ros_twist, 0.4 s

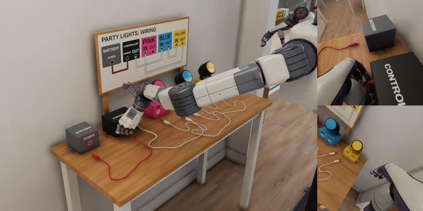R 373 -443 1111, 0 0 -100, 100 0 0, 96, tips 15 -12 123, 21 106 124, 4 106 125, -13 107 122, -28 104 102. L 669 387 824, 38 -11 -92, 13 -98 17, 1, tips 14 -35 105, 19 -57 107, 6 -45 62, -10 -43 56, -22 -42 51. Base. Camera -231 1178 1519, 60 -68 -43, -75 -66 1

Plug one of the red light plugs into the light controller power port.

right_twist: {linear: {x: 0.000, y: 0.000, z: 0.000}, angular: {x: 0.00, y: 0.00, z: 0.00}}
right_gripper: {position: 0.096}
right_thumb: {thumb_x: 0.000, thumb_y: 0.000, thumb_z: 0.000}
right_index: {index_x: 0.000, index_y: 0.000, index_z: 0.000}
right_middle: {middle_x: 0.000, middle_y: 0.000, middle_z: 0.000}
right_ring: {ring_x: 0.000, ring_y: 0.000, ring_z: 0.000}
right_little: {little_x: 0.000, little_y: 0.000, little_z: 0.000}
left_twist: {linear: {x: -0.033, y: 0.007, z: 0.001}, angular: {x: 0.00, y: 0.00, z: -0.30}}
left_gripper: {position: 0.000}
left_thumb: {thumb_x: -0.003, thumb_y: -0.001, thumb_z: -0.003}
left_index: {index_x: 0.000, index_y: 0.000, index_z: 0.000}
left_middle: {middle_x: 0.000, middle_y: 0.000, middle_z: 0.000}
left_ring: {ring_x: 0.000, ring_y: 0.000, ring_z: 0.000}
left_little: {little_x: 0.000, little_y: 0.000, little_z: 0.000}
cmd_vel: {linear: {x: 0.000, y: 0.000}, angular: {z: 0.000}}
